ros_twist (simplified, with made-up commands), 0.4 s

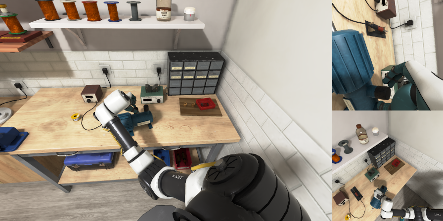R 556 -344 962, -10 -55 -83, 98 -17 0, 36, tips 15 21 124, 24 72 125, 6 72 125, -10 40 66, -21 39 60. Base. Head -46 42. Camera 65 -63 1465, 50 -53 -68, -72 -70 2

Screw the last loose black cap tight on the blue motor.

twist: {linear: {x: -0.002, y: 0.002, z: -0.006}, angular: {x: -0.26, y: 0.04, z: 0.00}}
gripper: {position: 0.036}
thumb: {thumb_x: 0.000, thumb_y: 0.000, thumb_z: 0.000}
index: {index_x: 0.000, index_y: 0.000, index_z: 0.000}
middle: {middle_x: 0.000, middle_y: 0.000, middle_z: 0.000}
ring: {ring_x: 0.000, ring_y: 0.000, ring_z: 0.000}
little: {little_x: 0.000, little_y: 0.000, little_z: 0.000}
cmd_vel: {linear: {x: 0.000, y: 0.000}, angular: {z: 0.000}}
head: {pan: 0.00, tilt: 0.00}
